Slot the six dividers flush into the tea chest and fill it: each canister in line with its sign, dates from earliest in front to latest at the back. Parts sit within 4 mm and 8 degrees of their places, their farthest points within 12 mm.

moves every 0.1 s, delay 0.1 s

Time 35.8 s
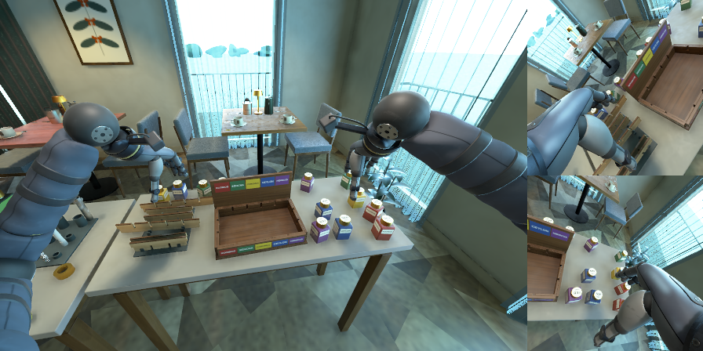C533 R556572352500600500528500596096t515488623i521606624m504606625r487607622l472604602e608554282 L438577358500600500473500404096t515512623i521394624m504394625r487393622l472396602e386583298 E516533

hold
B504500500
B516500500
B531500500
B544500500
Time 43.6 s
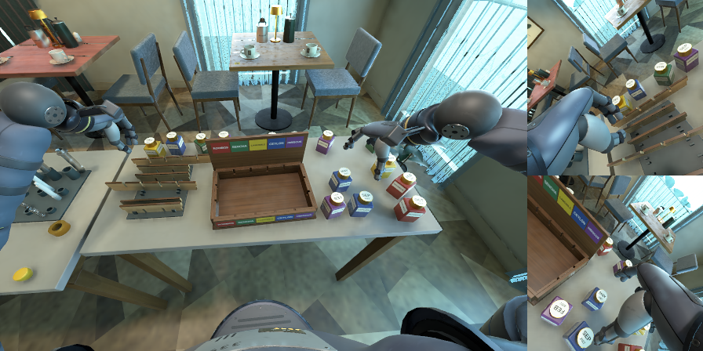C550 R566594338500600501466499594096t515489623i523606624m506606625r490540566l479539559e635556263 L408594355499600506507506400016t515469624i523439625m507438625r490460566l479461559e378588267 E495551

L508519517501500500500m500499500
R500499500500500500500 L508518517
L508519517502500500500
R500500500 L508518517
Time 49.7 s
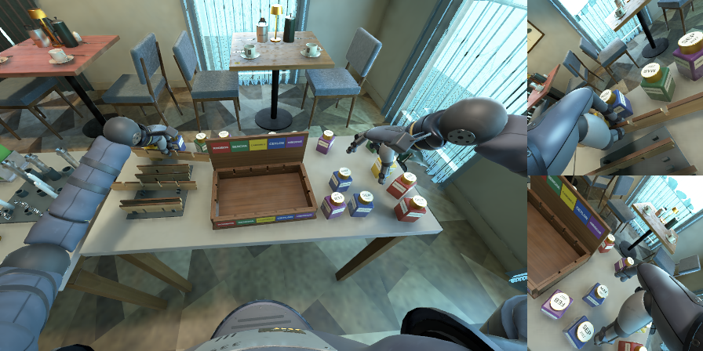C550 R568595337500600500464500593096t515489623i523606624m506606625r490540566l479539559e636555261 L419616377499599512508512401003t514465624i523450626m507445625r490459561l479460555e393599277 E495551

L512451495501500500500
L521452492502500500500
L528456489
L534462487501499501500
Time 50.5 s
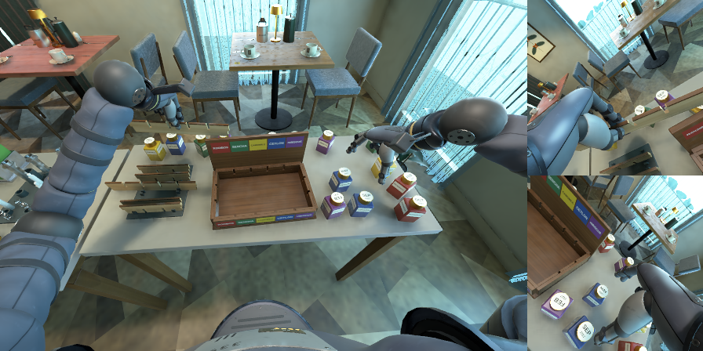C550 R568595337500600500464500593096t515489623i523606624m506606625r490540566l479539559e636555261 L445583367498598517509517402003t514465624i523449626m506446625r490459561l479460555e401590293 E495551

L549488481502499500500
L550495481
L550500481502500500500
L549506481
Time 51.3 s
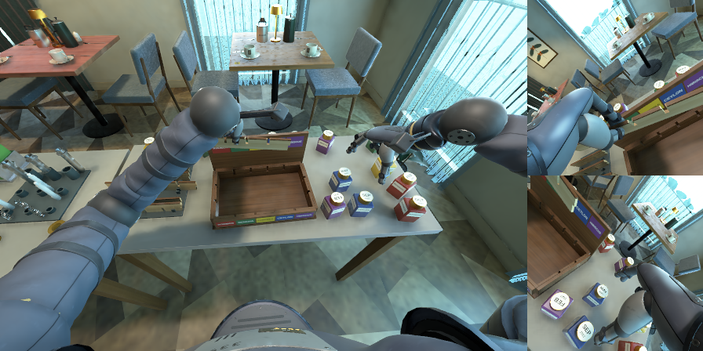C550 R568595337500600500464500593096t515489623i523606624m506606625r490540566l479539559e636555261 L485586351498597523510523403003t514465624i523449626m506446625r490459561l479460555e423591302 E495551

L531538487502500500500e502491505
L522543491e500498501
L515543494501500500500e501509495
L508535496e501513493
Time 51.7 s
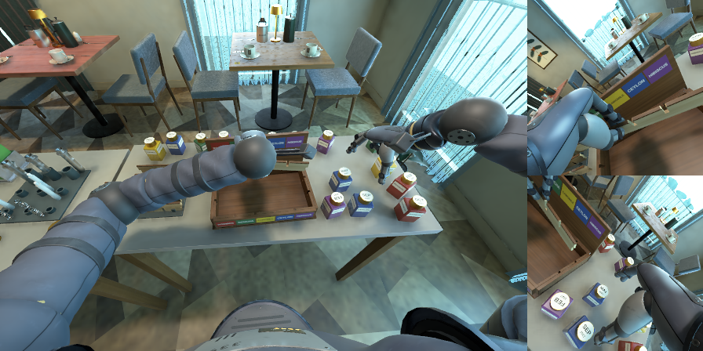C550 R568595337500600500464500593096t515489623i523606624m506606625r490540566l479539559e636555260 L498606346497597525510526404003t514465624i523449626m506446625r490459561l479460555e425590303 E495551

L503525498
L500513499
hold
hold
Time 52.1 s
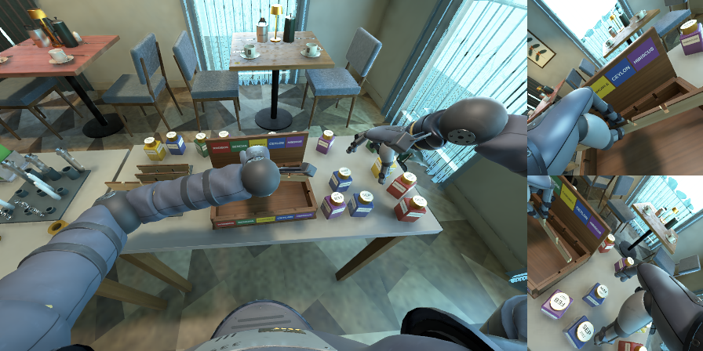C550 R568595337500600500464500593096t515489623i523606624m506606625r490540566l479539559e636555261 L499612346497597525510526404003t514465624i523449626m506446625r490459561l479460555e425593301 E495551

hold
hold
hold
hold
hold
hold
hold
hold
hold
L500500500
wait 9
L499501501503495497500
L499502502506491494500
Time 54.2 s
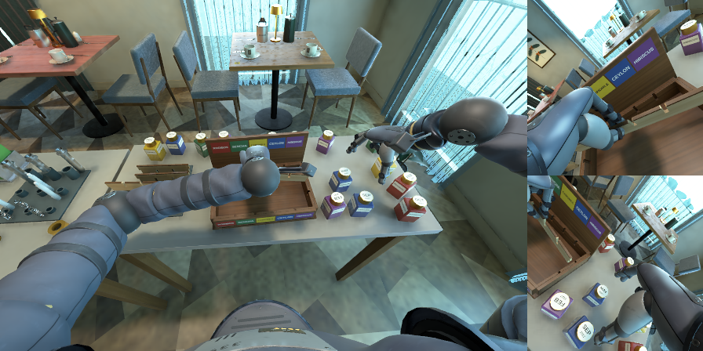C550 R568595337500600500464500593096t515489623i523606624m506606625r490540566l479539559e636555261 L499612346497597525510525404003t514465624i523449626m506446625r490459561l479460555e425593301 E495551

L499503502507490493500
L499504502506491494500
L498508501504494496500
L498510500
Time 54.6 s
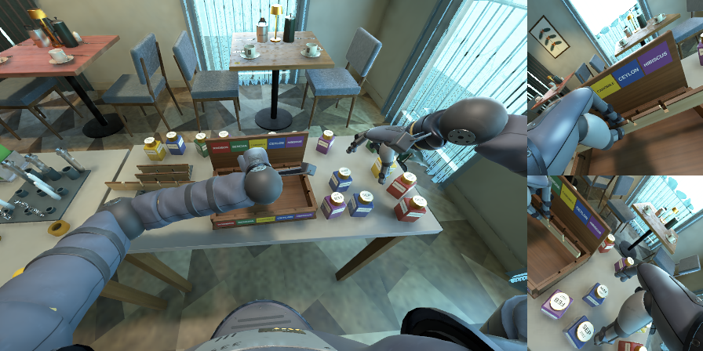C550 R568595337500600500464500593096t515489623i523606624m506605625r490540566l479539559e636555261 L499614347503594534526533409003t514465624i523449626m506446625r490459561l479460555e426598299 E495551

L498509500500499499500
L497507500500500499500
L498505500500500501500
L500505500500500503500
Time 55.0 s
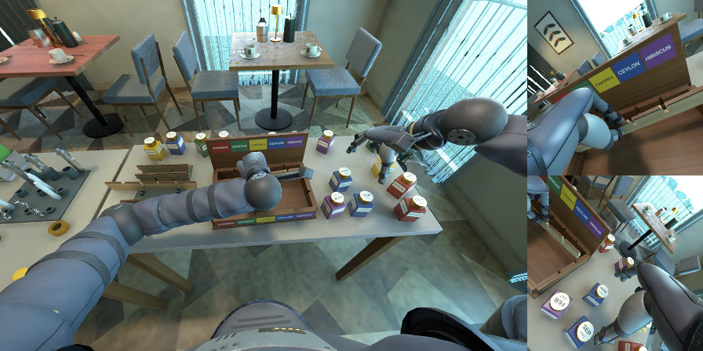C550 R568595337500600500464500593096t515489623i523606624m506605625r490540566l479539559e636555261 L498617347504594535528533410003t514465624i523449626m506446625r490459561l479460555e425600297 E495551

L502506500499500504500
L502506500499500505500
L501505500500500504500
L501504500500500503500
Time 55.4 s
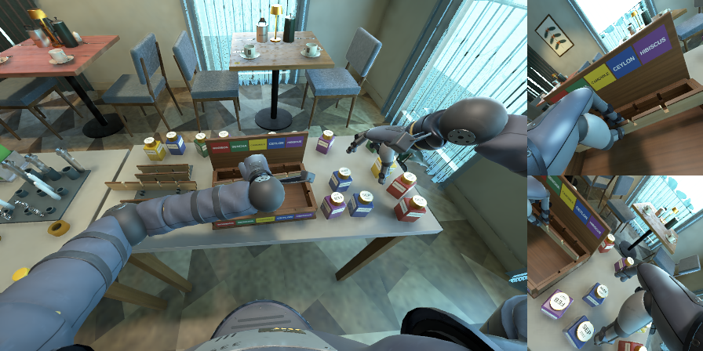C550 R568595337500600500464500593096t515489623i523606624m506605625r490540566l479539559e636555261 L498620347497594535526534410003t515465624i523449626m506446625r490459561l479460555e427600298 E495551

L501503500
L501501500500500501500e501496503
L500501499
L500502498499500500500
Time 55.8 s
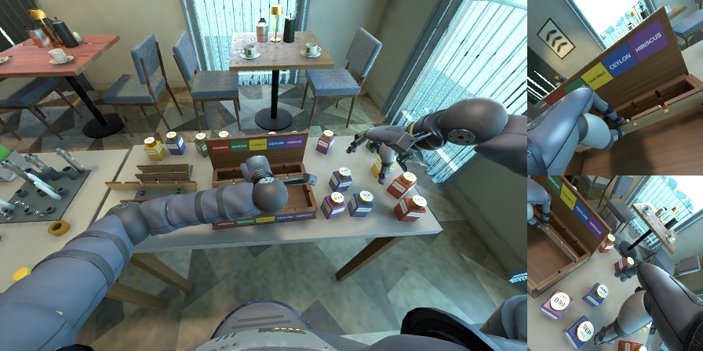C550 R568595337500600500464500593096t515489623i523606624m506605625r490540566l479539559e636555261 L499621348495594535525535410002t514465624i523449626m506446625r490459561l479460555e428599299 E495551

L500502498497500500500
L500502500494500500500
L500501503489500499500
L500500505486500498500
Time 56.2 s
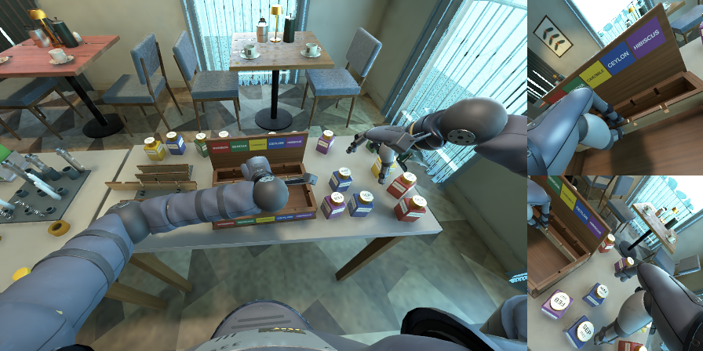C550 R568595337500600500464500593096t515489623i523606624m506606625r490540566l479539559e636555261 L499622347495596528525529408002t515465624i523449626m506446625r490459561l479460555e429599299 E495551

L499500505486500498500
L499500504488501498500
L500500502
L500500500498500500500
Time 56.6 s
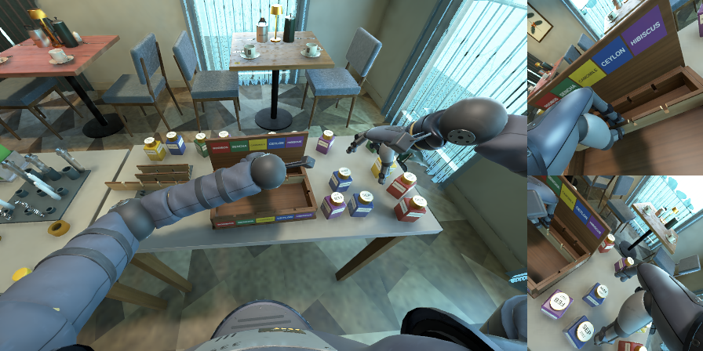C550 R568595337500600500464500593096t515489623i523606624m506606625r490540566l479539559e636555261 L499622348498600509525510404003t515465624i523449626m506446625r490459561l479460555e430598300 E495551

hold
hold
hold
hold
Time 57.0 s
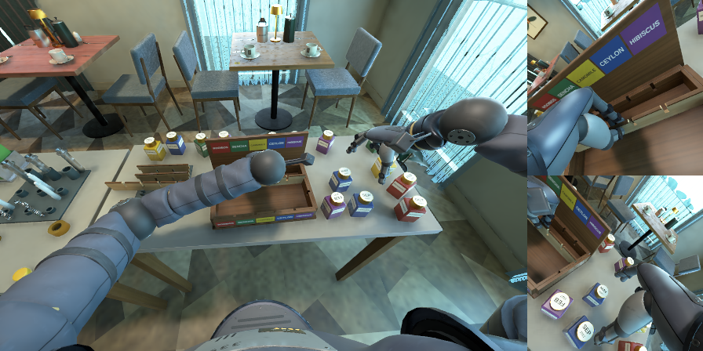C550 R568595337500600500464500593096t515489623i523606624m506606625r490540566l479539559e636555261 L499622348498600509525509404003t515465624i523449626m506446625r490459561l479460555e431598300 E495551

hold
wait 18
L499504500
L499507500
L499508500
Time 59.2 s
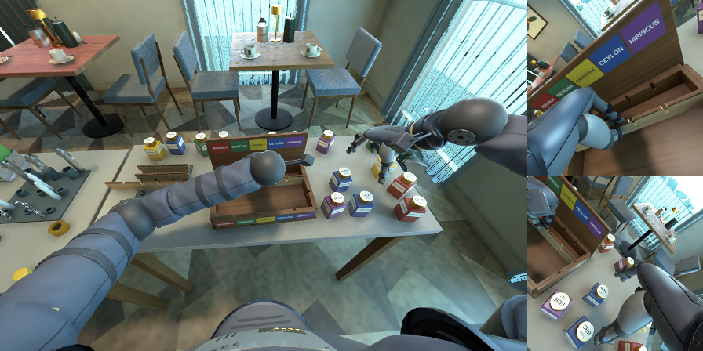C550 R568595337500600500464500593096t515489623i523606624m506605625r490540566l479539559e636555261 L499624348498600509525509404003t515465624i523449626m506446625r490459561l479460555e430598299 E495551

L498506500
L498506499
L499505500t500496499i501498500
Lt500499500i500499500m500501500
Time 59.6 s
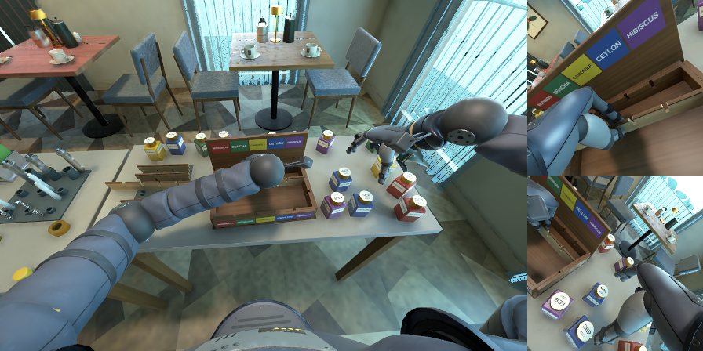C550 R568595337500600500464500593096t515489623i523606624m506606625r490540566l479539559e636555261 L498625348498600509525509404002t515465624i523449626m506446625r490459561l479460555e430599299 E495551

L500500500t500501500m500499500
L500492499t500502500i500497501m500498500
L497483498t500503500i501492502m500496500e497491505
L485480491501502500500t500504500i501491502m500495500
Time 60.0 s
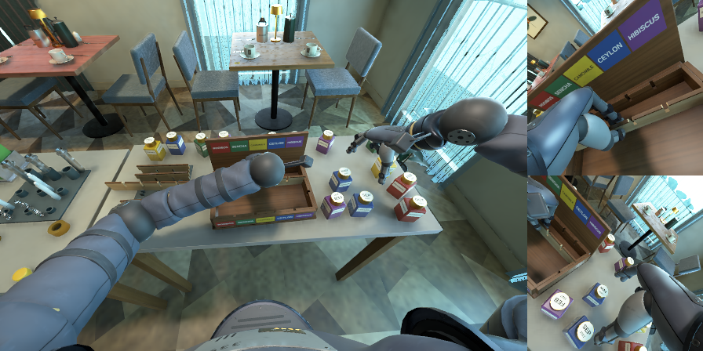C550 R568595337500600500464500593096t515489623i523606624m506606625r490540566l479539559e636555260 L498623348498600509525509404006t515467624i523448626m506445625r490459561l479460555e430599299 E495551

L470481483502504501500t500503500i500491500r500500502l500500502
L458487479502505501500t500503500i500492499m500495501l500501503
L453492480502504500500t501500500i500493498l500502503
L450495482502504500500t500499500i501496499r500500502l500501503e446495475
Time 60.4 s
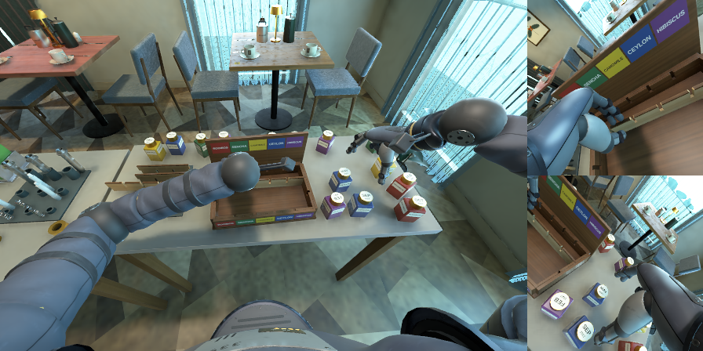C550 R568595337500600500464500593096t515489623i523606624m506606625r490540566l479539559e636555261 L482616340498599512519513403018t515471624i523438626m506438625r490459563l479461558e412597294 E495551

L449497485502504501500t500499500m500498500e445490472
L448498490501503501500r500500502e447488466
L448499493501503500500r500500502e449485461
L447500497502503500500e450480457
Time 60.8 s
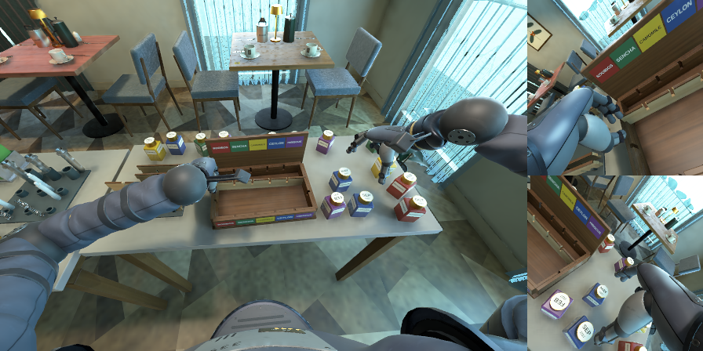C550 R568595337500600500464500593096t515489623i523606624m506606625r490540566l479539559e636555260 L462615336498599515515515402018t515470624i524437626m506437625r490459565l479461559e394594284 E495551

L447501499502503500500r500501501e454476454
L447501503502503500500
L448502507501504500500
L448503511502504500500
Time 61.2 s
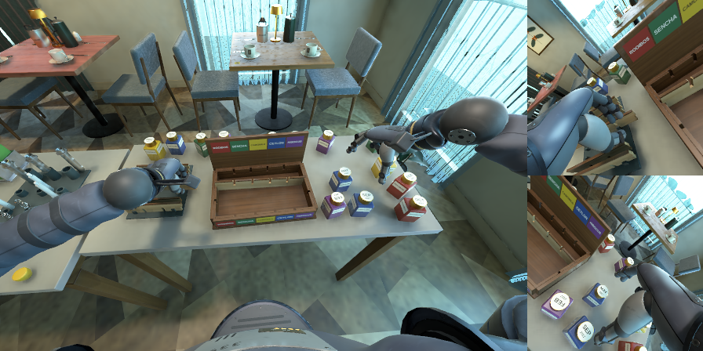C550 R568595337500600500464500593096t515489623i523606624m506605625r490540566l479539559e636555261 L436615337498598518509518402019t515470624i524437626m506436625r490460566l479461559e371580260 E495551

L449503514502503500500
L453504516502503500500
L458504518503504500500
L469506515502504500500
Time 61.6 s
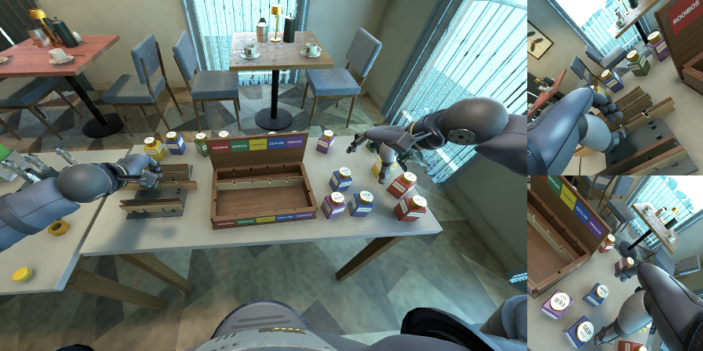C550 R568595337500600500464500593096t515489623i523606624m506606625r490540566l479539559e636555261 L418617343499598520504520402019t515470624i524437626m506436625r490460566l479461559e365572250 E495551

L480506511502503500500
L490504506
hold
hold
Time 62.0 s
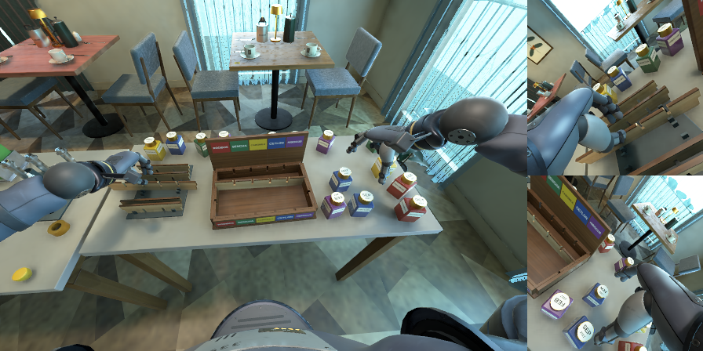C550 R568595337500600500464500593096t515489623i523606624m506606625r490540566l479539559e636555261 L410619347500597522500522403019t515470624i524437626m506436625r490460566l479461559e364569246 E495551

hold
hold
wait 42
L505497495499500500500t500496500i500505500m500504500
L512494489497499500500t500495500i500506500m500505500
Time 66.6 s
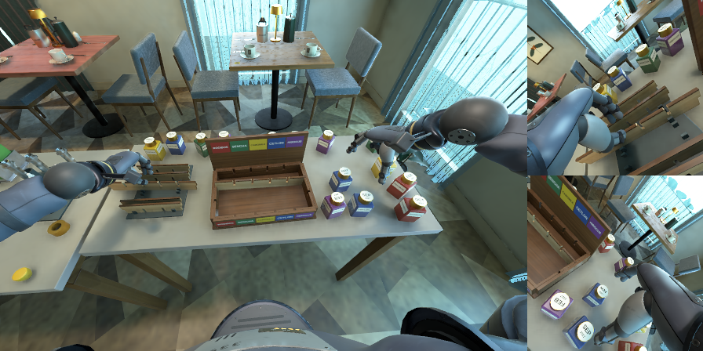C550 R568595337500600500464500593096t515489623i523606624m506606625r490540566l479539559e636555261 L410618347500597522501522403018t515470624i524437626m506436625r490460566l479461559e364569246 E495551

L521493484497498500500t500495500i500506500m500505500
L529493480496498500500t500495500i500507500m500505500
L537494479496499500500t500495500i500506500m500505500e506508515
L543495481496499500500t500495500i500506499m500505500e509513523
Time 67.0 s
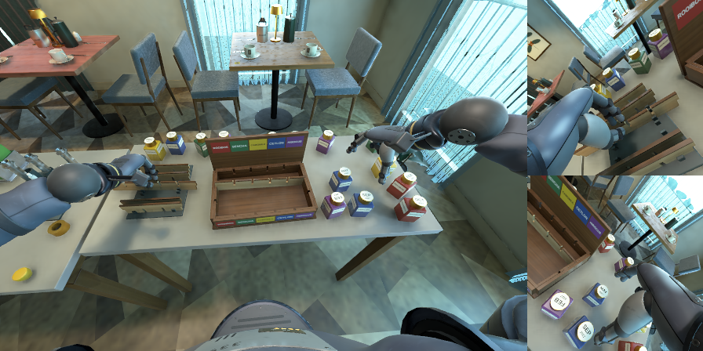C550 R568595337500600500464500593096t515489623i523606624m506605625r490540566l479539559e636555261 L420616339500598517503517402005t515463625i524445626m506443626r490460566l479461559e365571249 E495551

L546496486496498500500t500495500m500505500
L547496492495498500500t500499499i499502499m500501499
L548497498495498500500t501488496i498507498m500506497r500500499l500500499
L548498503496499500500t503473487i496514494m499512493r500500497l500500497
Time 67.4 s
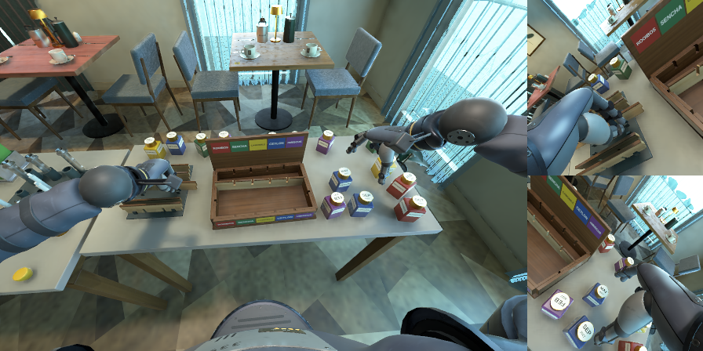C550 R568595337500600500464500593096t515489623i523606624m506606625r490540566l479539559e636555261 L438614334499599512506512401000t515459625i524449625m506448625r490460566l479461559e371579261 E495551

L547499509496499500500t506461476i494521489m498519488l501500497e538518548
L546499514496498500500t505468481i494516491m499514491r500500497l501499497e541513547
L541500518496498500500t503480490i495511495m500509495r500500497l501499497
L535502520496498500500t501489495i498506498m499505498
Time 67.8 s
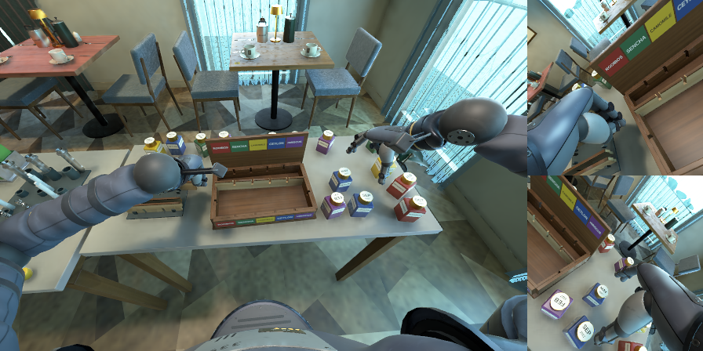C550 R568595337500600500464500593096t515489623i523606624m506606625r490540566l479539559e636555261 L461614338499600505508505400000t516450621i524452624m506452623r491460562l479460556e392589285 E495551

L525503517496499499500t500498498i499503499m500501500r500500497l500500498
L516505512497499499500t500506501i502500500m502497502r500500497l500500498
L507509506m501497502l500500498
L502513502i500499500r499499499l500499499
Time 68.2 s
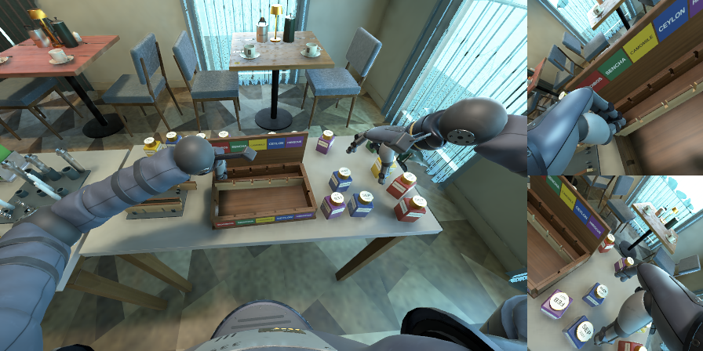C550 R568595337500600500464500593096t515489623i523606624m506606625r490540566l479539559e636555260 L471616344500600500510500401000t515454622i525450625m505450624r491460559l479460553e401590292 E495551

L500513500t499503500r499498500l500499501
L499511500t499503500m500497501r499498501
L499513499t499503500r500499502l500500502
L499515498
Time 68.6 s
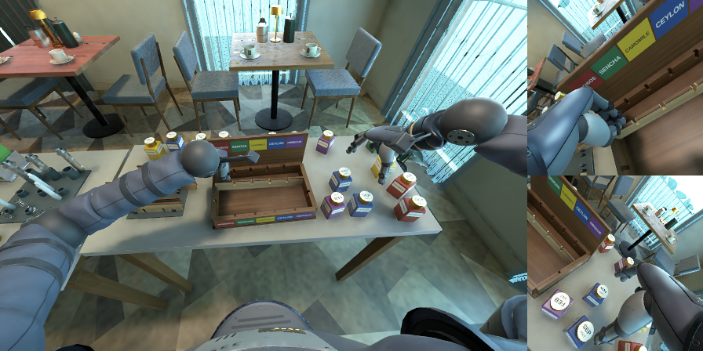C550 R568595337500600500464500593096t515489623i523606624m506606625r490540566l479539559e636555261 L471618345500600501510501401000t515455621i525449625m505452622r490459559l478459553e401592291 E495551

L499516498t501487495i498508497m499503500l501501501
L499515498t504472485i495516492m499510495
L499508498t505465478i493520490m499515492r500499498l500500498
L500499498i494521488m499510495
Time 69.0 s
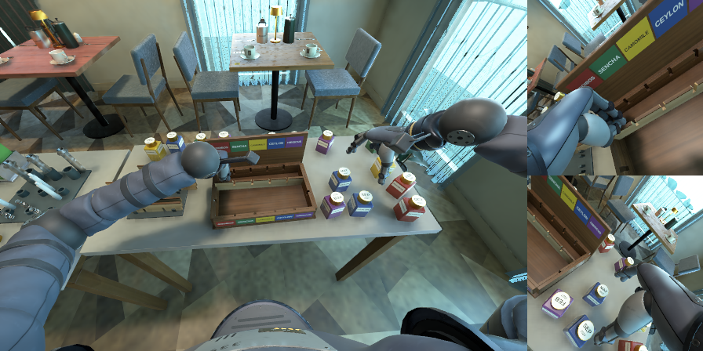C550 R568595338500600500464500593096t515489623i523606624m506605625r490540566l479539559e636555261 L471619345500600502510502401000t516452620i524450625m505456619r490458560l479460555e400592291 E495551

L500497498t504468478i497526486m498507497r500499497
Lt505468478i494524487m499507496r500499497l500499498
Lt506470479
Lt506469480m499507497
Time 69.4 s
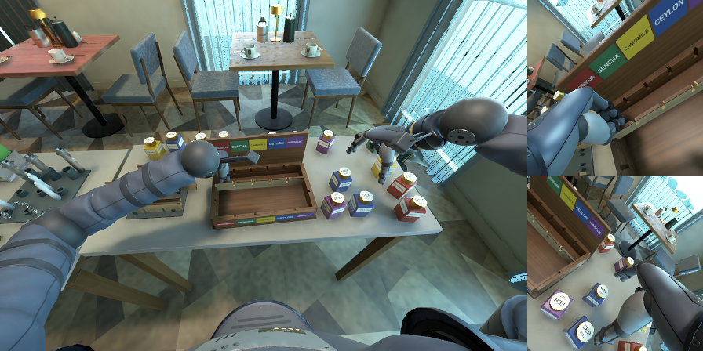C550 R568595337500600500464500593096t515489623i523606624m506605625r490540566l479539559e636555261 L471619344500600500510500401000t516448619i524450625m505459617r490457557l478459552e401592291 E495551

Li493521489
Lt504476484i494517491m499504498r499499498l500499498
Lt502483489i495513494m499501500
Lt501490494i497510497m499498503r500499498
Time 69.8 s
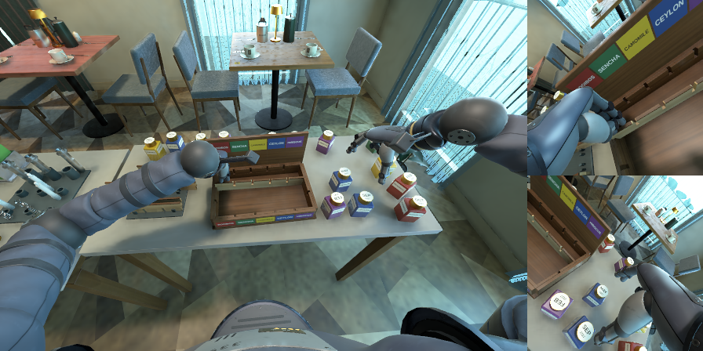C550 R568595337500600500464500593096t515489623i523606624m506606625r490540566l479539559e636555261 L471619344500600500510500401000t516447620i524450625m505459618r490456555l478458550e401592291 E495551

Lt500498497i500507498m499494505r500499498l500499498
Lt501507501i503504499m499490508r500499498
Lt499510502i501501500m499489507r499500500l500500501
Lr500501503l501502503
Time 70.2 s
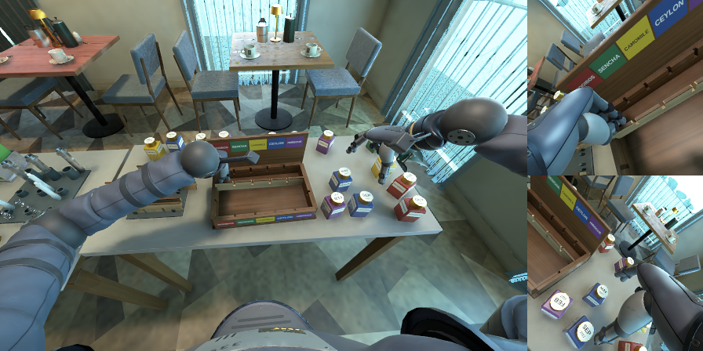C550 R568595337500600500464500593096t515489623i523606624m506605625r490540566l479539559e636555261 L471619344500600500510500401000t516450619i526448626m505460619r490456553l477457548e401592291 E495551

Lt497507502r500502505l502502505
Lr500502505l501502504
Ll501501503
Li500501500
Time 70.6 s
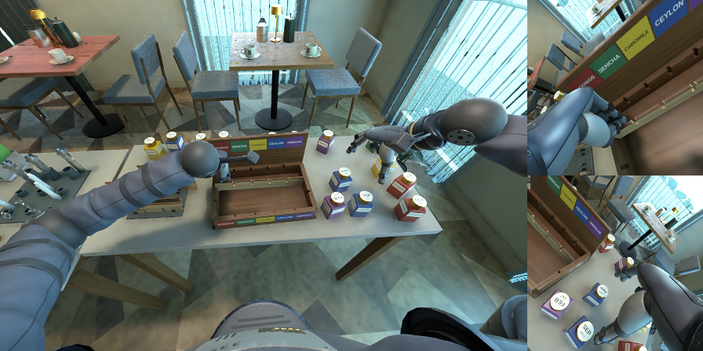C550 R568595337500600500464500593096t515489623i523606624m506605625r490540566l479539559e636555261 L471619344500600500510500401000t516452619i526448626m505457621r490458559l478459553e401592291 E495551

Lt497506502r500500501
hold
Lt497506501l500500501
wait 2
Li500501500m499491505
Ll501500500
hold
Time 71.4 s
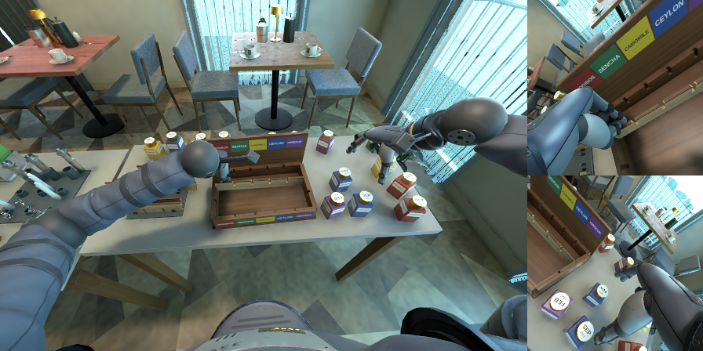C550 R568595337500600500464500593096t515489623i523606624m506606625r490540566l479539559e636555261 L471619344500600500510500401000t516453619i527449626m505457621r490458560l478460555e401592291 E495551

hold
hold
Lm498492505
hold
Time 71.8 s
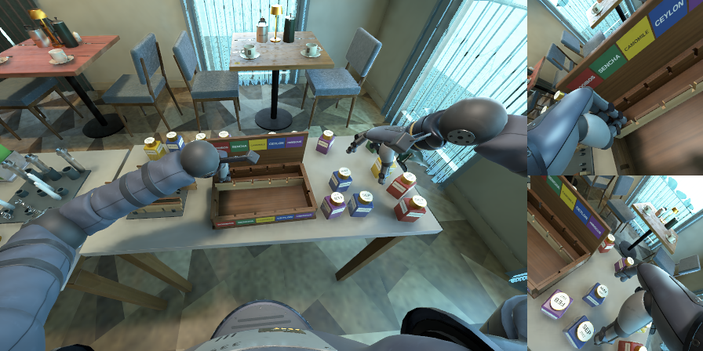C550 R568595337500600500464500593096t515489623i523606624m506606625r490540566l479539559e636555261 L471619344500600500510500401000t516453619i527449626m504456621r490458560l479460555e401592291 E495551

hold
Li499501500
Li499500500m499492504
hold
Li499501499
hold
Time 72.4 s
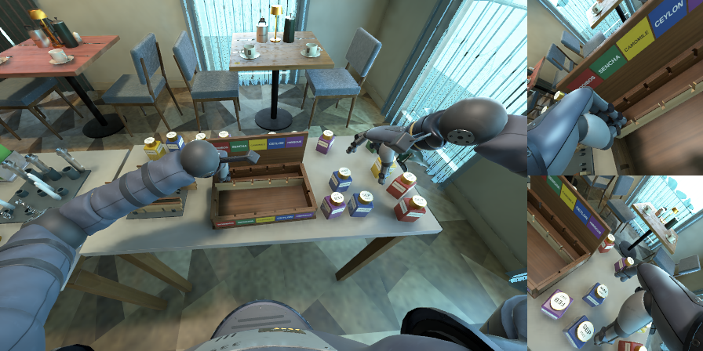C550 R568595337500600500464500593096t515489623i523606624m506606625r490540566l479539559e636555261 L471618344500600500510500401000t516454619i526449626m504456622r490458560l479460555e401592291 E495551

hold
Lt497504501i500499500
hold
Lt497504501
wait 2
Lt497504501i501498500
Lt497513502i502496501m499492505r500501506l500501505
hold
Lm498492505
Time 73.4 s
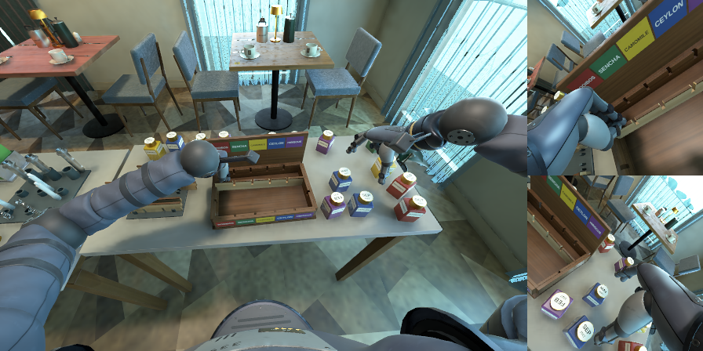C550 R568595337500600500464500593096t515489623i523606624m506606625r490540566l479539559e636555261 L471618344500600500510500401000t515456619i526450625m504456622r490459561l479460556e401592291 E495551

Lt497508501i501497501
Lt499503501i500498501m499494504
Lt500502502m500494504
Lt502495499i498505498m500497501r500500499
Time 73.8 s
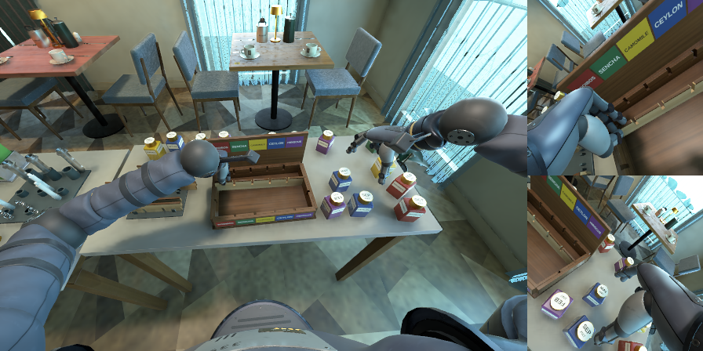C550 R568595337500600500464500593096t515489623i523606624m506606625r490540566l479539559e636555261 L471618344500600500510500401003t512469621i526448626m504455623r490459566l478461560e401592291 E495551

Lt504477492i495514494m500505496r500500497l501500498
Lt506463481i493520489m499513490l501500497
Lt505468483m500513491l501500498
L499498498t502486494i498505497m501504497r500500501l501500500
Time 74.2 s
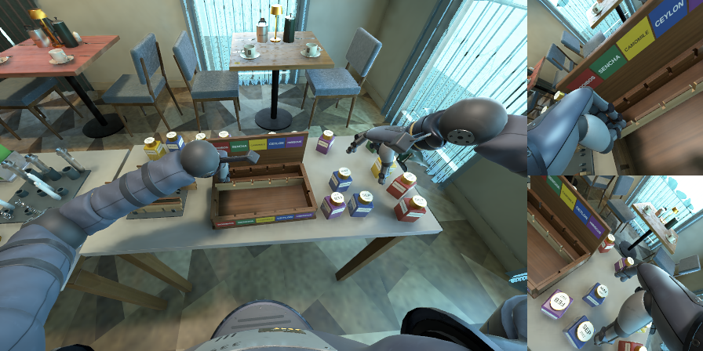C550 R568595337500600500464500593096t515489623i523606624m506606625r490540566l479539559e636555260 L471618344500600500510500401000t515455618i523455623m505456622r490459563l479461557e401592291 E495551

L500497498t499506502i503489502m499488503r500500502l500500502
L501497498t498516505i502484503m500481505
Li501485503m500483505r500500502
L501501499i500491501m501491502l500500501
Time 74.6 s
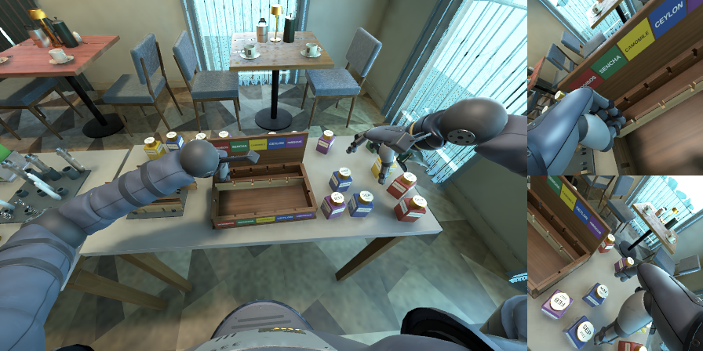C550 R568595337500600500464500593096t515489623i523606624m506605625r490540566l479539559e636555260 L471618343500600500510500401006t514463621i525442626m504442625r490459565l479461559e401592291 E495551

L500504500t500504501i499497500
L500509500i499499499m501500499
L500511500t501497501i499508500m501506500
L500508499t501498501i499508500
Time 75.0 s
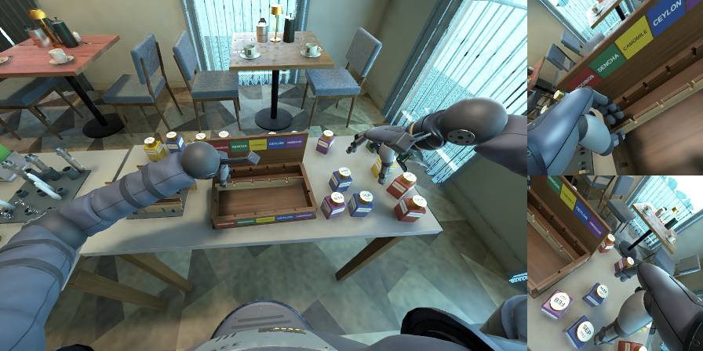C550 R568595337500600500464500593096t515489623i523606624m506606625r490540566l479539559e636555261 L471619344500600500510500401019t513470623i525437626m505437626r490460566l479461560e401592290 E495551

L499504500i499508500m501505500
Lt501497501i499508499m501506499
L500500500m501506500
Lt501496500i500504498m500506499
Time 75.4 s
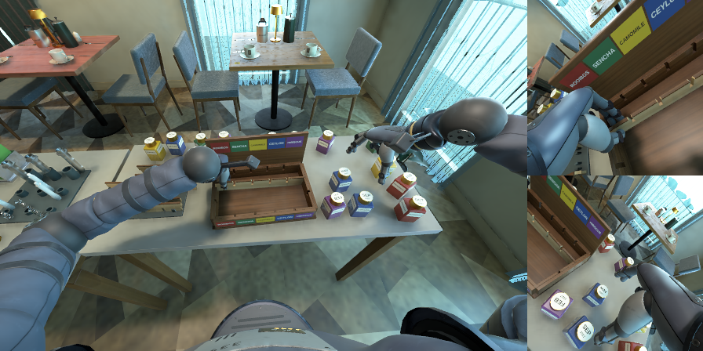C550 R568595337500600500464500593096t515489623i523606624m506606625r490540566l479539559e636555261 L471622344500600500510500401009t514468624i524445627m506444626r490460566l479461560e400593289 E495551

Lt500494500
Lt500496499i499504499m500502499
Lt501493498i499504499m500502499r500500498l500500498
Lr500500497
